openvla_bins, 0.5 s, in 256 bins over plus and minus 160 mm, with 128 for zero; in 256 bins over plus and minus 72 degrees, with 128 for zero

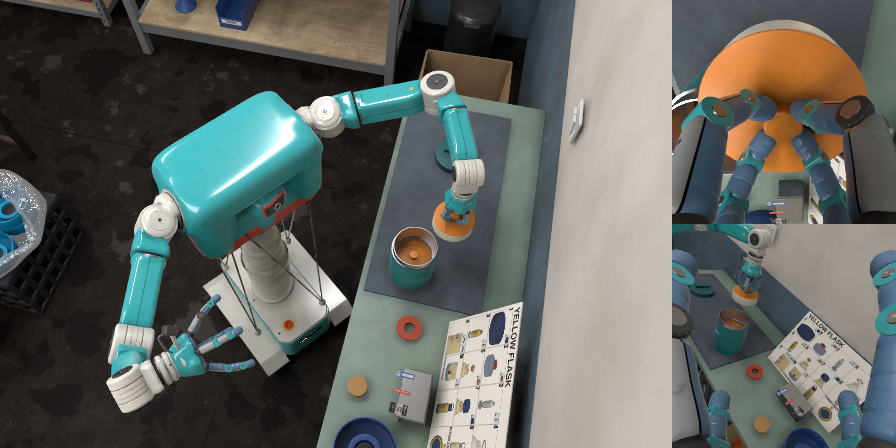R -206 214 1206, 84 -44 33, 47 88 -2, 126, tips 0 -73 123, 72 0 123, 0 72 123, -72 0 123. L 332 -24 1686, 2 48 88, 89 -42 20, 19, tips 0 15 122, 16 0 122, 0 -17 122, -16 0 122. Base. Camera 2495, -2 -47 -88

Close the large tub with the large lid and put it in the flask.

128 128 128 128 128 128 255 128 128 128 128 128 128 128 128 128 128 128 128 57 162 117 128 128 129 7 128 128 128 128 128 128 128 128 128 128 128 128 128 128 128
